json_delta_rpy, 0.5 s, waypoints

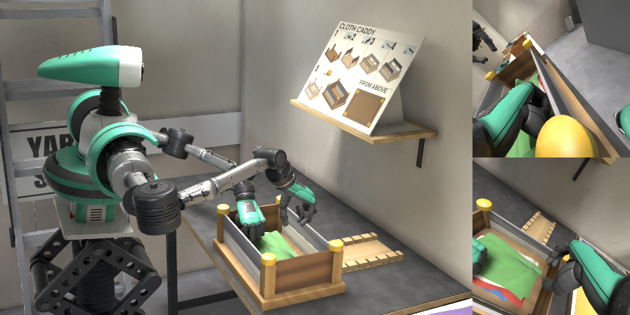R 451 -380 1002, -6 9 -99, 100 0 -6, 31, tips 15 24 124, 23 69 125, 6 70 125, -10 40 66, -22 39 60. L 388 -203 847, -7 -7 -100, 7 99 -8, 38, tips 12 14 122, 20 -36 72, 6 -43 74, -10 -40 66, -22 -39 61. Base. Camera -222 -1565 1660, 37 87 -34, 92 -39 2

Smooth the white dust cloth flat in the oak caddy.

{"right": {"position": {"x": -0.1, "y": -0.1, "z": 0.0}, "thumb": {"thumb_x": -0.2, "thumb_y": 0.1, "thumb_z": 0.0}, "index": {"index_x": 0.2, "index_y": 0.8, "index_z": -0.1}, "middle": {"middle_x": -0.1, "middle_y": 0.3, "middle_z": 0.4}, "ring": {"ring_x": -0.1, "ring_y": 0.4, "ring_z": -0.1}, "little": {"little_x": 0.5, "little_y": 0.1, "little_z": -0.2}}, "left": {"position": {"x": -5.7, "y": 0.1, "z": -1.3}, "rotation": {"roll": -0.2, "pitch": 0.1, "yaw": 0.2}, "grip": 0.38, "thumb": {"thumb_x": 2.9, "thumb_y": -1.5, "thumb_z": 0.5}, "index": {"index_x": 0.0, "index_y": 0.3, "index_z": 0.5}, "middle": {"middle_x": 0.0, "middle_y": 0.0, "middle_z": -0.1}, "ring": {"ring_x": 0.0, "ring_y": 0.0, "ring_z": -0.1}, "little": {"little_x": 0.2, "little_y": -0.1, "little_z": 0.0}}, "base": {"forward": -0.1, "left": -0.1, "turn_left": 0.0}}
